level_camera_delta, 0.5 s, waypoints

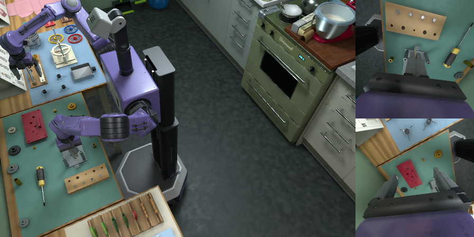R -739 1047 1081, 0 100 0, 98 0 20, 94. L -464 1172 699, 0 100 -4, -89 -2 -45, 3. Base. Camera 1309, 1 79 61, 100 -1 0

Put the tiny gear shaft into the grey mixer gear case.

R500500500500500500500 L460515553504500500497 B500500500
